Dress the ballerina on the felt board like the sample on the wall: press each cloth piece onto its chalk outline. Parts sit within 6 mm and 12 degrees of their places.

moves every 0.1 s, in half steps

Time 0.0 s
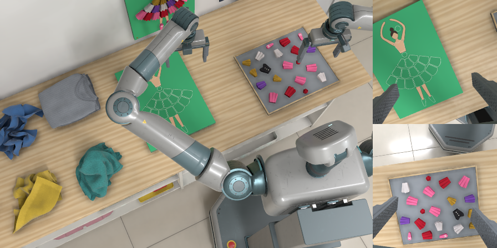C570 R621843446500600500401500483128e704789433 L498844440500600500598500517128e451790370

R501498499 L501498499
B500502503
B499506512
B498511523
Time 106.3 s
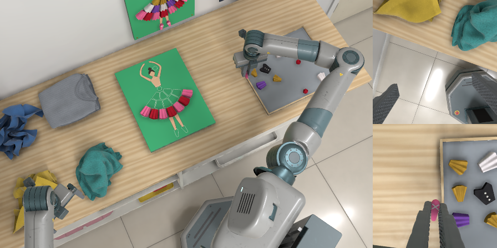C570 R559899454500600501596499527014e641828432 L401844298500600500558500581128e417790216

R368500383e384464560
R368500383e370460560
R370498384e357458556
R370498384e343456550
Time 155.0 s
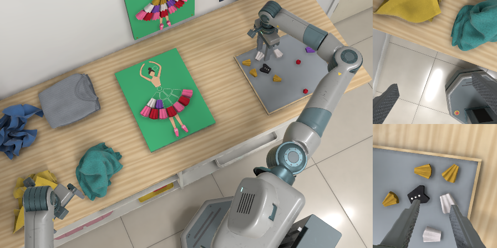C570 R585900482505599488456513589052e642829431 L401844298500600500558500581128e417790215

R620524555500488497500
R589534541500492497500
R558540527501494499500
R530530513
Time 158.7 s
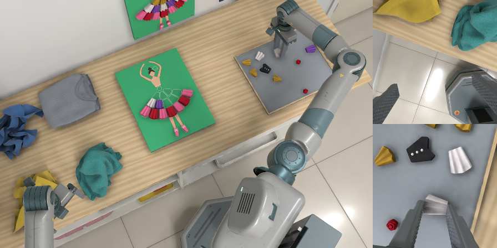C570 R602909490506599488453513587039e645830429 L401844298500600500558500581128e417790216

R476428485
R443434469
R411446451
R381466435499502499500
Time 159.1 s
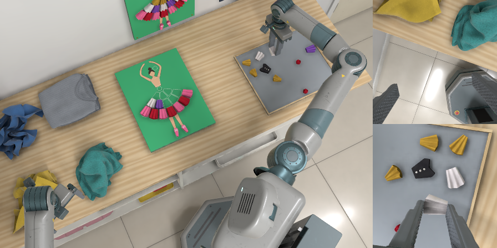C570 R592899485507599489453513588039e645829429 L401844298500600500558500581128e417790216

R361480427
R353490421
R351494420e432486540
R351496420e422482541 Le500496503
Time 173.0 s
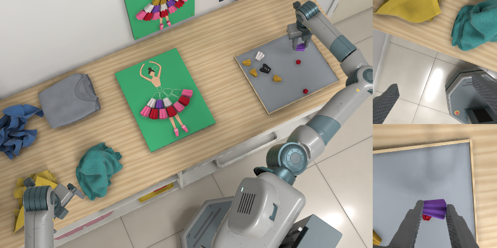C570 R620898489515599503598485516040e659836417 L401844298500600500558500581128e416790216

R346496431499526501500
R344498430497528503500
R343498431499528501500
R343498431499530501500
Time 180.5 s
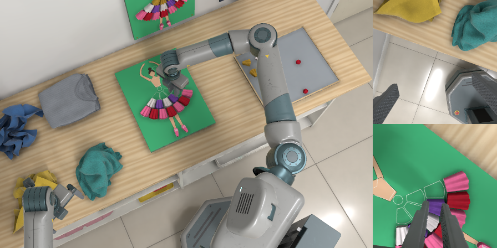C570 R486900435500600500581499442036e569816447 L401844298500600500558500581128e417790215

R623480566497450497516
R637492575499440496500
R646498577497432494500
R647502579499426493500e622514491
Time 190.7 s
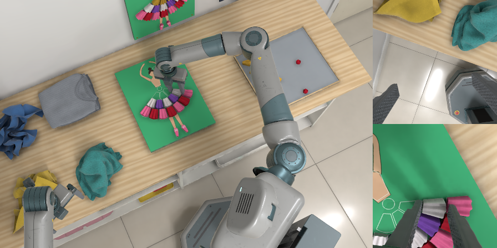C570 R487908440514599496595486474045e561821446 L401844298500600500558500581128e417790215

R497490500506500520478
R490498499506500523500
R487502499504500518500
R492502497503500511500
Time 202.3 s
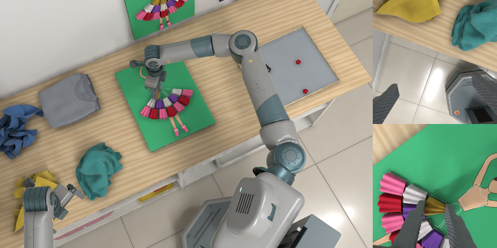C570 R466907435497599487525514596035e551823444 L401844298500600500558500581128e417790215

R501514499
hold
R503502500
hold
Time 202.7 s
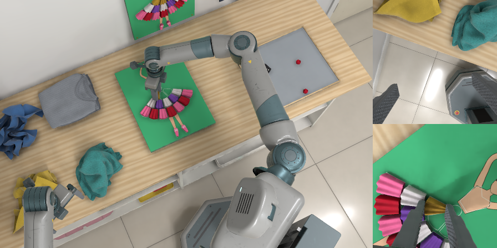C570 R466909435497599487525514596036e551824444 L401844298500600500558500581128e417790215

hold
R501500499500500500510
R501500499500500500506
hold
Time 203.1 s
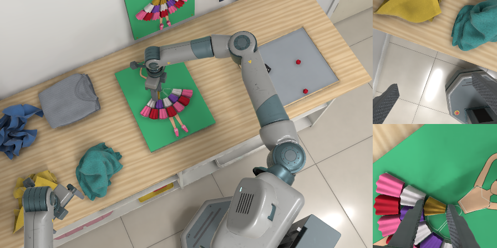C570 R466910435497599487525514596041e551824444 L401844298500600500558500581128e417790215

hold
R501492499
R501482499
R501476499503500500500
R503480500511500497500
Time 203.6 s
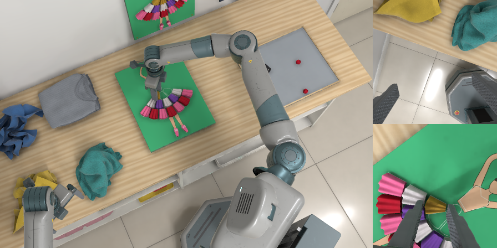C570 R465907435497599487525513596041e551823444 L401844298500600500558500581128e417790215

R503490503518500496480
R504498510523500494500
R504502510518500496500
R504502510511500497500
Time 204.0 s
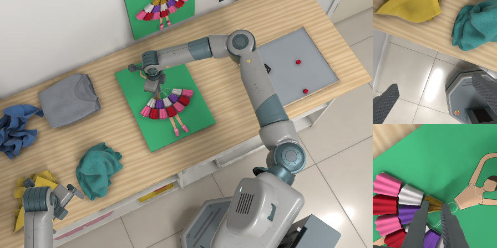C570 R466907437500600498526502597021e549821443 L401844298500600500558500581128e417790215

hold
R501498501503500500500
R503498500503500500485
hold
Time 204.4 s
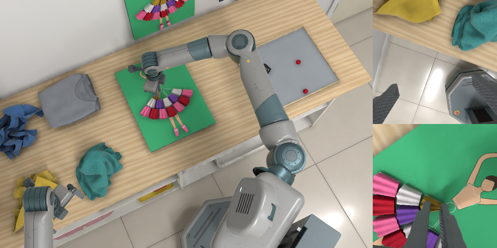C570 R466907437500600500526500597004e549820443 L401844298500600500558500581128e417790215

R501498499500500500500
R501498499
R501502499
R501510499
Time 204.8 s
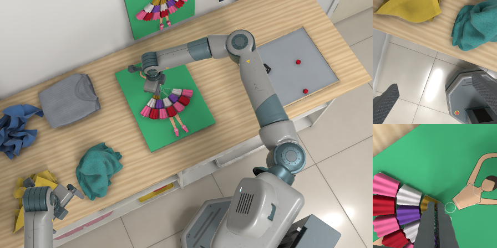C570 R466908437500600500526500597003e549820443 L401844298500600500558500581128e417790215

R501514499
hold
hold
hold
hold
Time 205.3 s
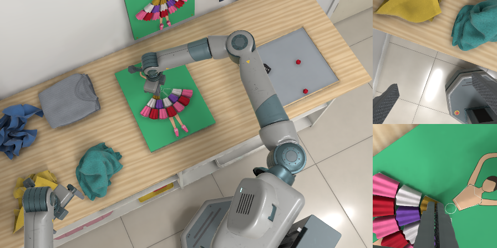C570 R466908437500600500526500597003e549821443 L401844298500600500558500581128e417790215

R503488500
R506468500
R516448504500494500500e513468501
R534436511500486500540e533466507
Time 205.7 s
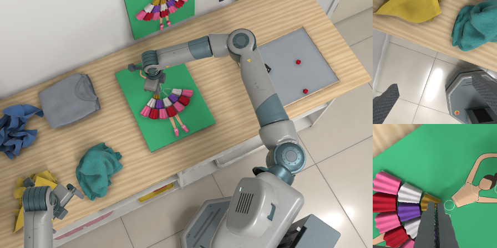C570 R467904437500600500524500597005e549819443 L401844298500600500558500581128e417790215

R567446527499472501540e561474515
R598462541497458500524
R625482553497444500500
R642492559496432499500
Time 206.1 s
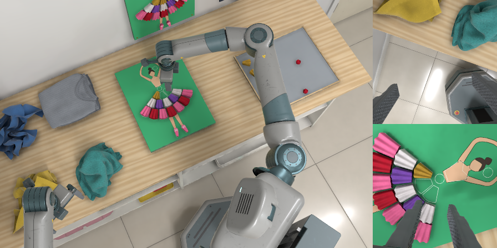C570 R482898444500600499500501600044e564815446 L401844298500600500558500581128e417790215

R650498562496424499500
R653500562494418497500
R653502562494412497500e626514501
R651502563494410497500
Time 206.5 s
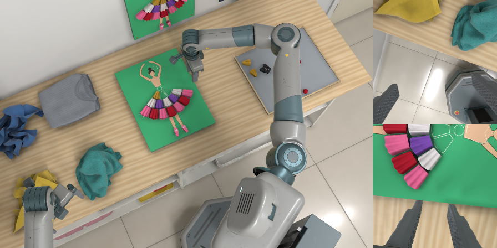C570 R507898455502600497454504589044e587818448 L401844298500600500558500581128e417790215

R651502563496408496500
R651504563496408496500
R651504560497408494500
R651504560497410494500
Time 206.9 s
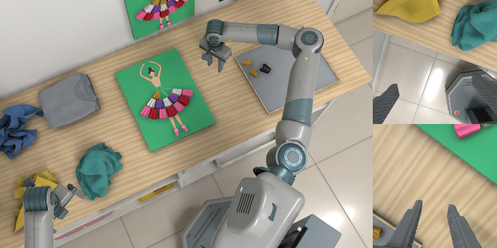C570 R532899465506600496416507554044e608821446 L401844298500600500558500581128e417790215

R651504560499416496500
R649506560499420496500
R640516558500430494500
R625526551501440496500
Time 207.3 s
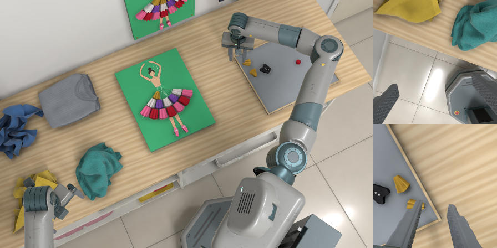C570 R556901475509600499401509513044e625825440 L402844298500600500558500581128e417790215

R592536538501456496500
R561540524500470497500
R530530510500482497500
R513516504501492499500
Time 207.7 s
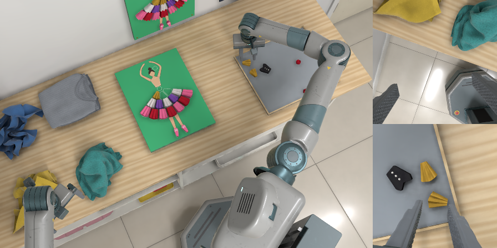C570 R566907480510599500401510496044e632827437 L401844298500600500558500581128e417790215

hold
hold
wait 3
R499496496
R497496494
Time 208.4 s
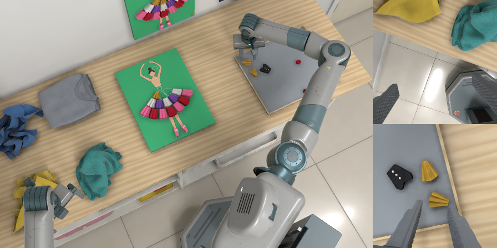C570 R566907480510599501401510496044e632828437 L401844298500600500558500581128e417790216

hold
hold
hold
hold
R500512497500502500500
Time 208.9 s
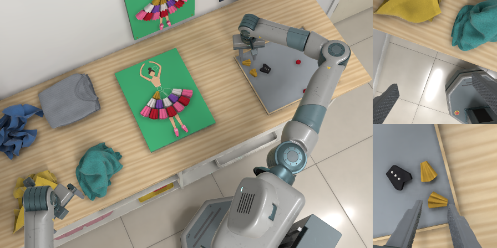C570 R566907479510599501401510496044e632828437 L401844298500600500558500581128e417790216

R500526497500504500500
R500530497
R500524497
R500514497500502500500
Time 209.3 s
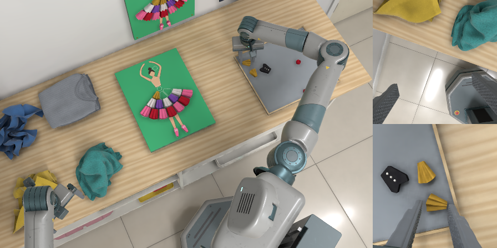C570 R566912479510599500401510497044e631828437 L401844298500600500558500581128e417790215

hold
R501502499
R501500499500500500485
hold
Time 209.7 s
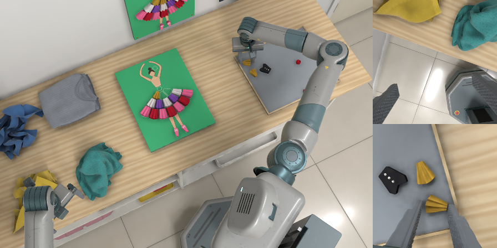C570 R566913479511599500401511498036e631828437 L401844298500600500558500581128e417790215

hold
hold
R500498497501500501493
R500498497501500501504
hold
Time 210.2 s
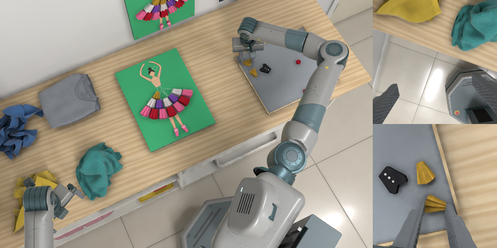C570 R566913479510599501401510498035e631828437 L401844298500600500558500581128e417790216

R500498497500500500500
hold
hold
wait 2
R501478499
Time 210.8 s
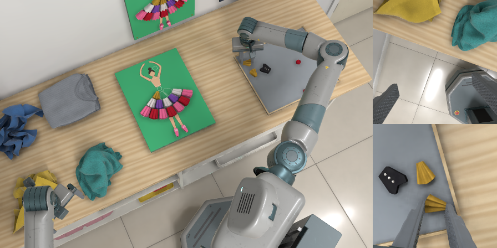C570 R566913479511599500401511498035e631828437 L401844298500600500558500581128e417790216

R500456497
R490434493500506500500
R473426485500512500500
R438434469500520500500e458476520 Le499500504
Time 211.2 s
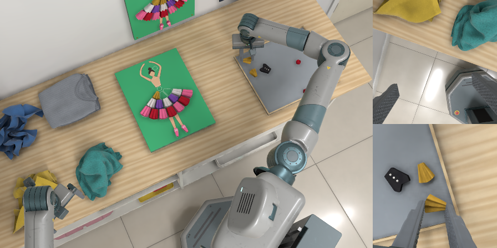C570 R564905479510599500401510500035e631827437 L402844298500600500558500581128e417790216

R404448455500530500500
R374466440499540499500
R357480431499548499500
R346490425500554500500
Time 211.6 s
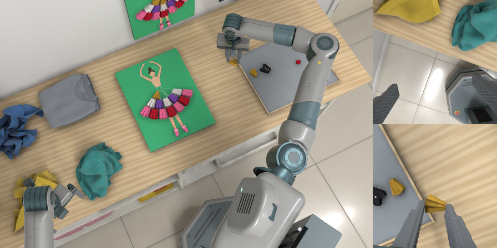C570 R546898471511599498403511520035e618823442 L401844298500600500558500581128e417790216

R343496423501558501500e369476533
R343498423501560501500e363478527
R343498423499562501500e359482520
R344498424499562501500e357486513
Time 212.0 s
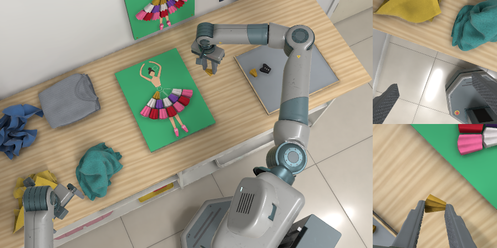C570 R520898458510599495415511551035e597819447 L401843298500600500558500581128e417790215

R344498424500560503500e357486505
R343498425501558501500
R346500425501556501500
R354506428501548501500
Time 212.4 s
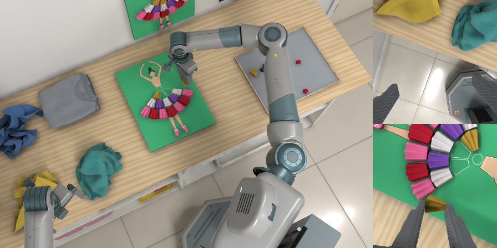C570 R494898447508599492437511577035e573817448 L401844298500600500558500581128e417790215

R370514435500540503500
R399524451500530503500
R431530465500522503500
R463524480
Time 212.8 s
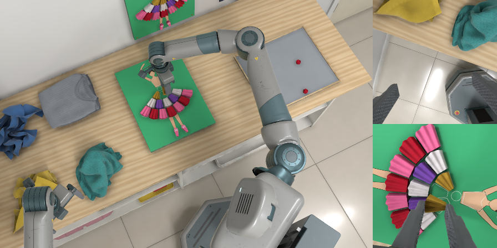C570 R475901438506599491453511588035e555819445 L401844298500600500558500581128e417790215

hold
hold
hold
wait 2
R503500500
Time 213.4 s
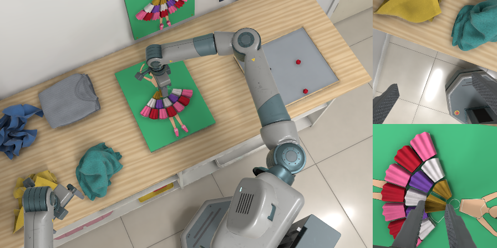C570 R473903437505599491455510589035e554820444 L401844298500600500558500581128e417790215

R504500501
hold
R504498501
hold
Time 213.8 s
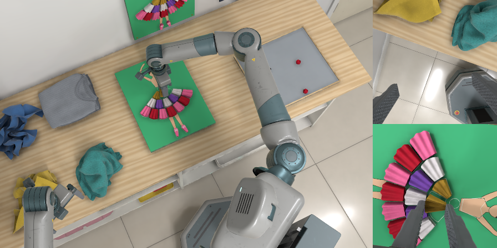C570 R473903437505599491455510589035e554820444 L401844298500600500558500581128e417790215

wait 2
R501508499500502500500
R501520499500504500500
R501528499e489508497
R501530499500504500500e486510497
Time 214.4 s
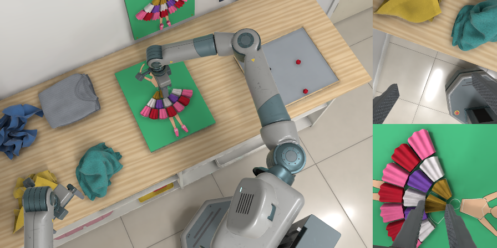C570 R473906437505599491456510589035e553821444 L401844298500600500558500581128e417790215

R501522499e493510499
R501514499
hold
hold
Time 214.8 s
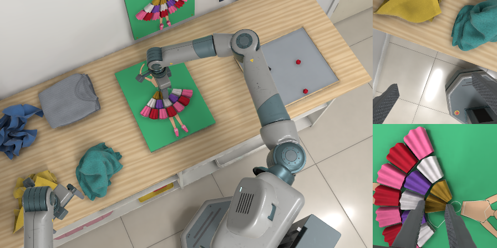C570 R473909437505599491457510590035e553822444 L401844298500600500558500581128e417790215

R501500499
hold
hold
R501500499500500500510
R501500499500500500506
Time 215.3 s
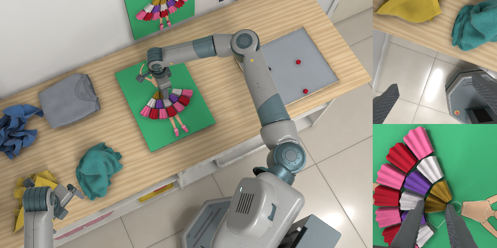C570 R473909437505599491457510590045e553822444 L401844298500600500558500581128e417790215

hold
hold
R503492500
R503482500
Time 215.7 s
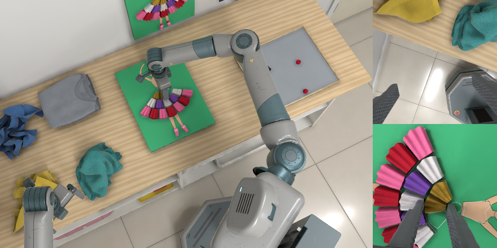C570 R473910437505599491457510590041e553822444 L401844298500600500558500581128e417790215

R503478500503500503500
R501482499507500504500
R497490500513500507480
R489498503516500507500
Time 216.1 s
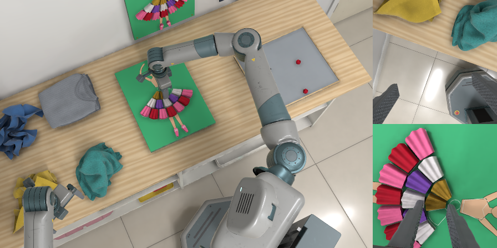C570 R473907437503600494457507590037e554820445 L401844298500600500558500581128e417790215

R487500504513500507500
hold
hold
R500498500
